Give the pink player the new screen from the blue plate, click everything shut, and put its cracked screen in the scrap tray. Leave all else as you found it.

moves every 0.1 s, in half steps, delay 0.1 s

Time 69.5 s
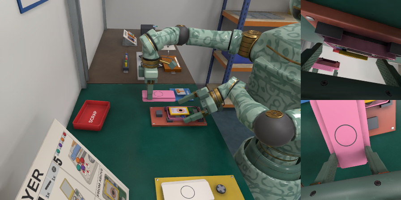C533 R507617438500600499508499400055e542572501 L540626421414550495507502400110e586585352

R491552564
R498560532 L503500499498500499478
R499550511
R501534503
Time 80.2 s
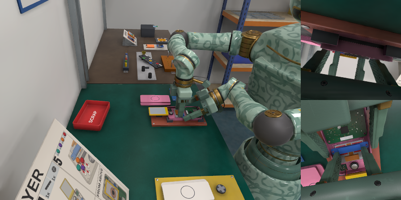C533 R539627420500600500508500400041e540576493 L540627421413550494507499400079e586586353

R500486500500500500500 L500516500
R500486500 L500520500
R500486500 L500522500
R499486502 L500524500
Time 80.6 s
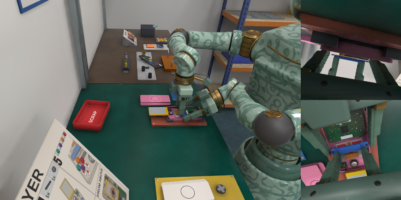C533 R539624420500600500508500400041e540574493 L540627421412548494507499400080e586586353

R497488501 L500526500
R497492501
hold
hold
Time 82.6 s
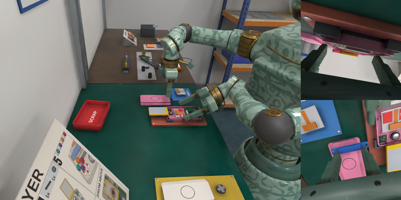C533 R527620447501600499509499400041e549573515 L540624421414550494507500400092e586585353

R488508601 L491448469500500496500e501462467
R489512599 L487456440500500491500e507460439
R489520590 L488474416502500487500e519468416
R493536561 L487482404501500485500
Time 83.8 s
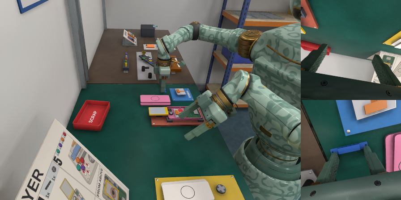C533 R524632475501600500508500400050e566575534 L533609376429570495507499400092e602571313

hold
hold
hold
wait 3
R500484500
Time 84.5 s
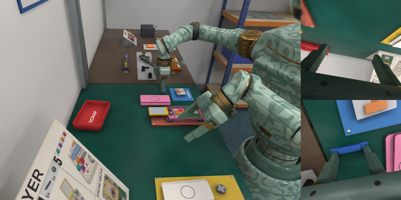C533 R524632475501600500508500400050e566575534 L533609375430571495507499400092e602571312

R502464496499500502500
R505444480498500508500
R510436461497500514500
R514456435498500521500
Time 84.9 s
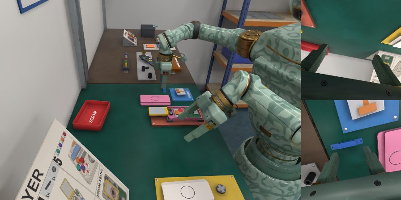C533 R524624472497600499508499400050e566574534 L533609375430571495507499400092e602571312

R516484417499500530490
R518498409498500532500
R521500408497500534500
R521498406497500534500
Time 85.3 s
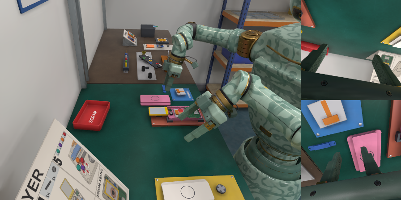C533 R528620455476597498508500400040e559574528 L533609375430571495507499400092e602571312

R521498406497500534500
R521498408497500534500
R521498408497498534500
R519496416497498530500
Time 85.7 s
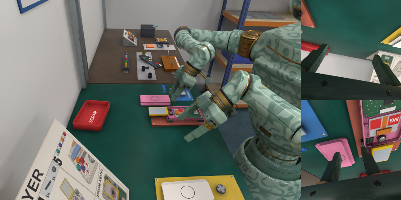C533 R532620435452588496509500400040e548576512 L533609375430571495507499400092e602571313

R517496428497500525500
R512498448498500519500
R508498466498500513500
R505498485499500506500
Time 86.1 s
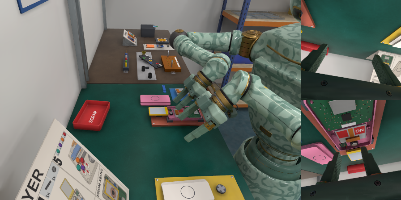C533 R535619420437578494509500400040e540575490 L533609375430571495507499400092e602571313

hold
R502500501
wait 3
R502498501
R504498500
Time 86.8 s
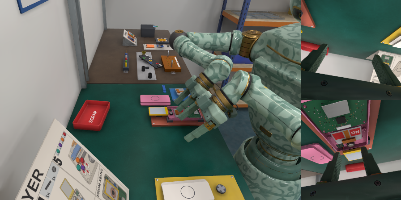C533 R535619420436577494509500400040e539575489 L533609375430571495507499400092e602571312

hold
R502498501
hold
hold
R498512499
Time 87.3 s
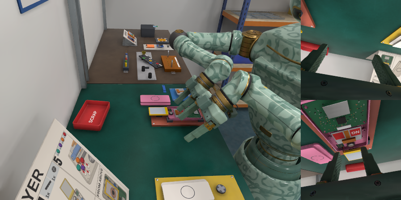C533 R536619420436577494509500400040e539574489 L533609375430571495507499400092e602571312

R494526499
R496530500502500501500
R497524501
R500514500
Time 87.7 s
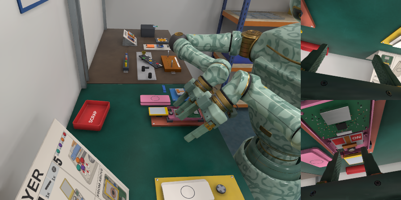C533 R535623420436577494509500400040e540578489 L533609375430571495507499400092e602571312

R502504501
hold
hold
R500498500499500502479
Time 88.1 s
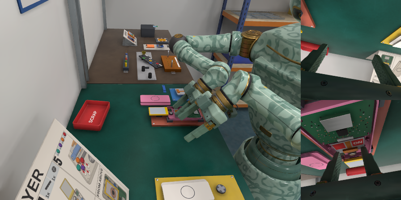C533 R535625420436577494509500400040e540579489 L533609375430571495507499400092e602571312

hold
hold
R502500501
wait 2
R502486501
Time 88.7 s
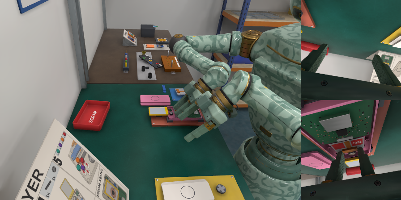C533 R535625420436576494509500400028e540579489 L533609375430571495507499400092e602571312

R498470499
R483452498
R461444499500498500500
R430460497500494500500
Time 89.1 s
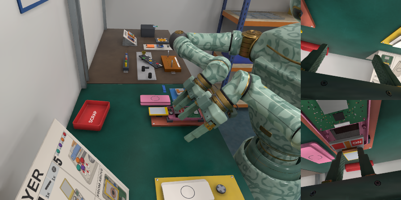C533 R532618419436576494509500400028e539575490 L533609375430571495507499400092e602571312

R404484496500490500500
R393498497499488502500
R390500498499488502500
R391500496499488502500
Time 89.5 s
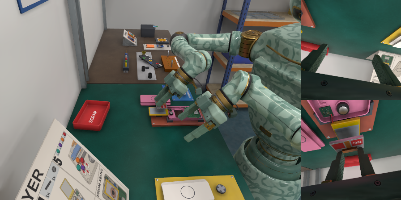C533 R512615418437577490516500401027e541578496 L533609375430571495507499400092e602571312

R391500496499488502500
R391498496498488504500
R393500497498488504500
R393500497499490502500
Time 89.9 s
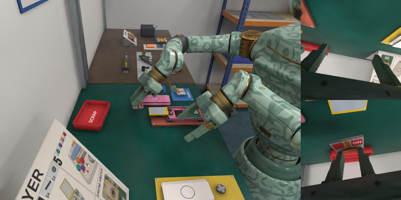C533 R486615417438577484525500403027e542582495 L533609375430571495507499400092e602571312

R391500496499490502500
R391498496501488503500
R394500495501488503500
R402500495498490504500
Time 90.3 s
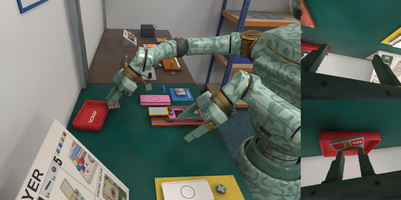C533 R466616416440577480532500405027e540582489 L533609375430571495507499400092e602571312

R413504495498492504500
R443514499501494503500
R471522499
R489516499
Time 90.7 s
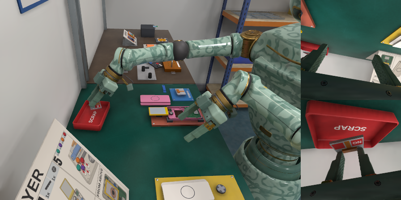C533 R450618415440577476537500407027e539581476 L533609375430571495507499400092e602571313

hold
hold
hold
hold
R503510499
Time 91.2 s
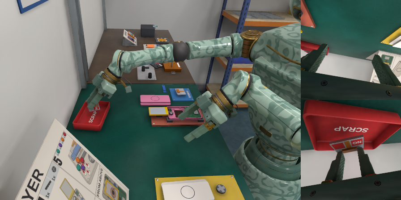C533 R449619415440576476537500407027e539582474 L533609375430571495507499400092e602571312

R503522499
R502532501
R500534500
R502528501
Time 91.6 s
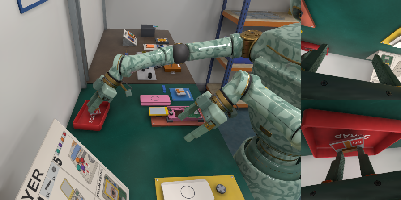C533 R449626415440576476537500407027e539585474 L533609375430571495507499400092e602571312

R502518501
hold
R502502501500500500511
hold
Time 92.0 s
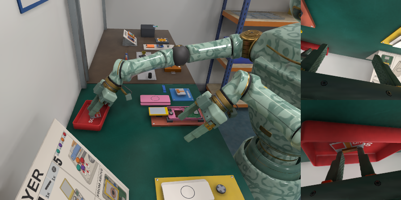C533 R449628415440576476537500407032e539586474 L533609375430571495507499400092e602571312

hold
R500498500
R500496500
R501484498
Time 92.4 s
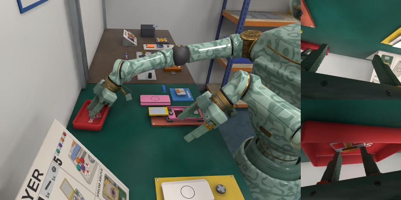C533 R449628415440576476537500407038e539586473 L533609375430571495507499400092e602571312

R502470501
R502454501
R502446501
R503452499e496474505
